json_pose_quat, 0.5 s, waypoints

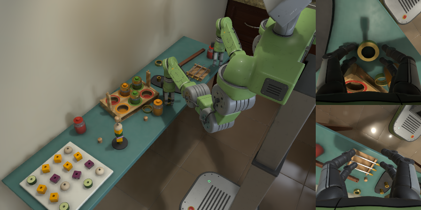R 402 -476 139, -1 0 -100, -47 88 0, 60, tips 18 -38 147, 18 38 147, -18 38 147, -18 -38 146. L 515 -98 27, 0 0 -100, -64 77 0, 61, tips 19 39 146, 18 -38 147, -18 -38 146, -18 38 146. Base. Camera -82 908 1131, 39 -59 -70, -82 -57 3
{"right": {"position": [0.402, -0.476, 0.139], "rotation": [0.005, 0.240, -0.971, 0.000], "gripper": 0.060, "thumb": [0.018, -0.038, 0.147], "index": [0.018, 0.038, 0.147], "middle": [-0.018, 0.038, 0.147], "ring": [-0.018, -0.038, 0.146]}, "left": {"position": [0.515, -0.098, 0.027], "rotation": [0.001, -0.343, 0.939, 0.000], "gripper": 0.061, "thumb": [0.019, 0.039, 0.146], "index": [0.018, -0.038, 0.147], "middle": [-0.018, -0.038, 0.146], "ring": [-0.018, 0.038, 0.146]}, "base": [0.000, 0.000, 0.000]}

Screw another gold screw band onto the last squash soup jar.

{"right": {"thumb": [0.018, -0.039, 0.147], "index": [0.018, 0.039, 0.147], "middle": [-0.018, 0.037, 0.147]}, "left": {"position": [0.515, -0.098, 0.016], "rotation": [0.002, -0.342, 0.940, 0.000], "ring": [-0.018, 0.038, 0.147]}}
